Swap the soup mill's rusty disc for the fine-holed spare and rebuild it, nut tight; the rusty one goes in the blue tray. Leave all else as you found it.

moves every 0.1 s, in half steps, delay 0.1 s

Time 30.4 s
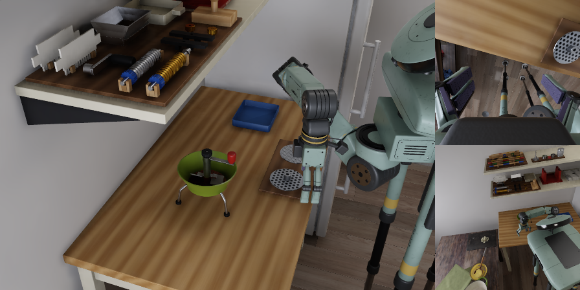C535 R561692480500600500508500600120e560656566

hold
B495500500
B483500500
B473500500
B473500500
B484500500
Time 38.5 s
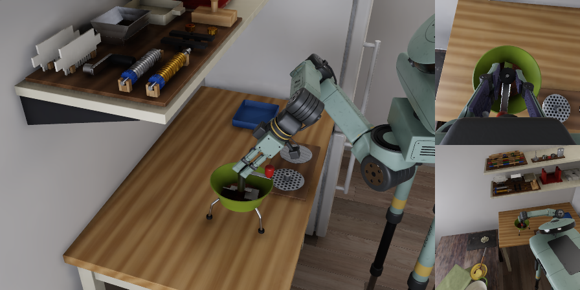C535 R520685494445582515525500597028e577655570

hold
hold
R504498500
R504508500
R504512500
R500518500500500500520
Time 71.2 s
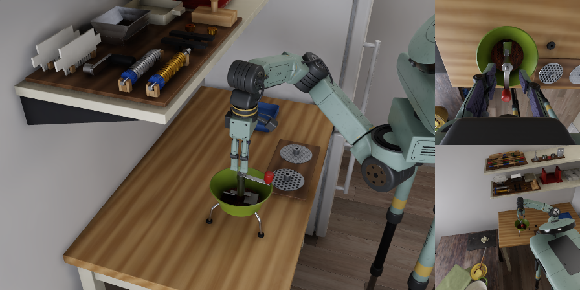C535 R519683494500600500532500595044e570652562

R500542500
R500532500
R500518500
R500506500
hold
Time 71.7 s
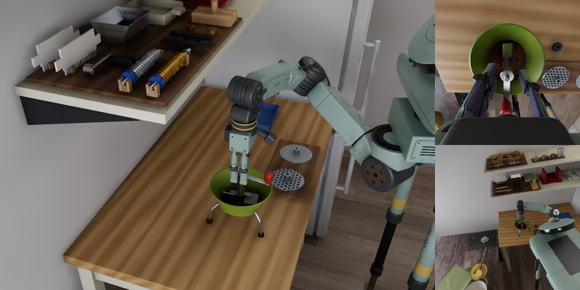C535 R519692494500600500532500595044e570655564

R500500500
hold
R500500500500500500460
R500500500500500500460
R500500500500500500460
R500500500500500500460
hold
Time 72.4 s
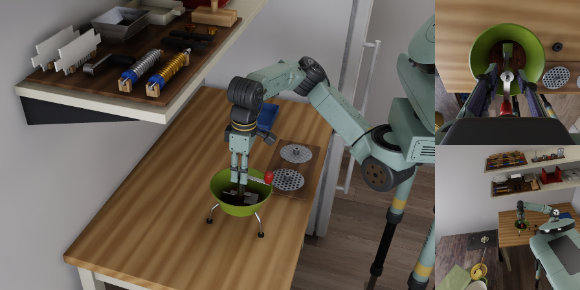C535 R519692494500600500533500595029e570655564

hold
hold
hold
R500494500
R500482500
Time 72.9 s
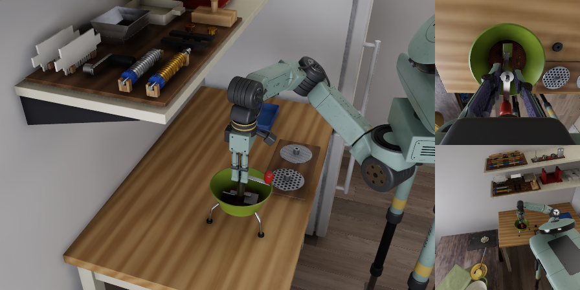C535 R519692494500600500533500595024e570655564

R500466500
R500454500
R499456491500502500500
R498466475500510500500
R495482450500522500500e476484464
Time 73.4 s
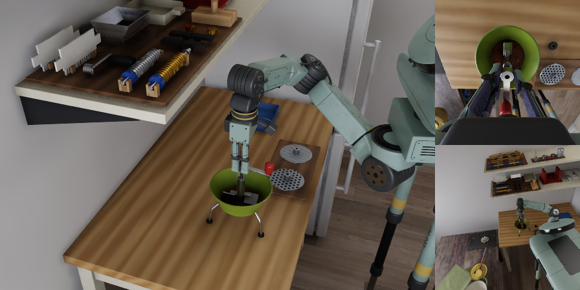C535 R519682493500600500534500594024e569650560

R491496424500538500500e457496449
R484512410500550500500e443510441
R474530413500552500500e447510440
R462546425497552501500e451520446
R453560441497554501500e452534455
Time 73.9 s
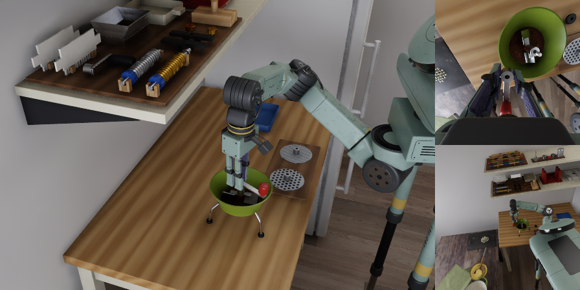C535 R514685472501600501568499573024e556651544

R445570455497554501500e459534463
R443574465499552502500
R446580475499554502500
R450586479499554502500
R460590483499552502500
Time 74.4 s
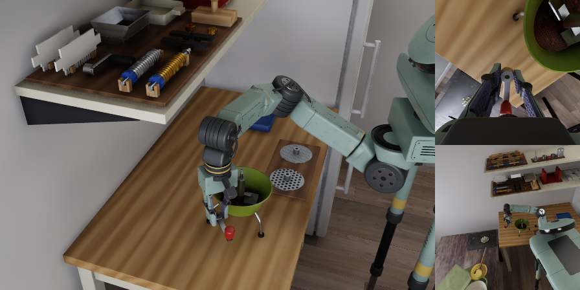C535 R500705461501600501595499530024e547659535

R468592488499552502500
R479586493497542501500
R490568498497524501500
R496550500499512502500
R497532501
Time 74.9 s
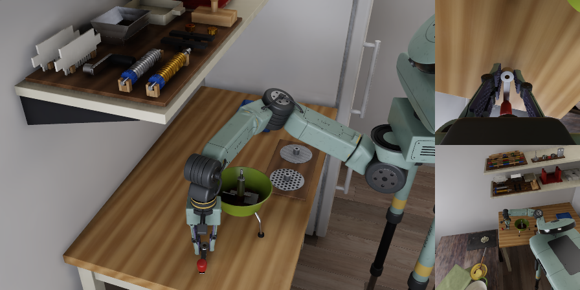C535 R493726458500600500600500494024e543667534

R500516500500500500500
R500506500
hold
hold
R500500500500500500520
hold
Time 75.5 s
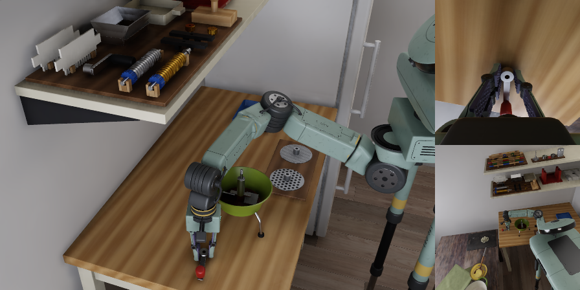C535 R493730458500600500600500493024e543668534

hold
hold
hold
hold
R500498500
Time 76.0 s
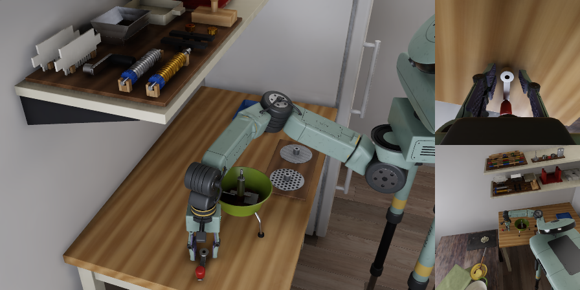C535 R493730458500600500600500493044e543668534

R500484500
R502464501500498500500
R512440503500484500500
R522424505500468500500
R532410507500452500500
